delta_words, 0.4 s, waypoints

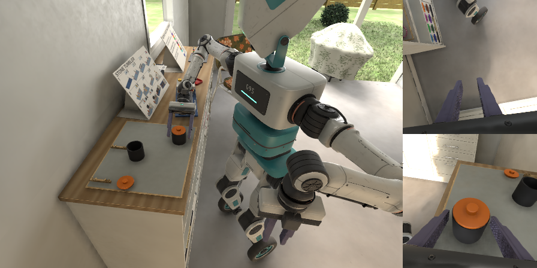R -94 705 832, -9 57 -81, -99 0 11, 90. L 201 572 274, 0 100 0, 99 0 -17, 32. Base. Camera 750, 1 64 77, 100 -2 0

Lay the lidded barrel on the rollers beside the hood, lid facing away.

R right 0 close 40 L right 0 B500500500
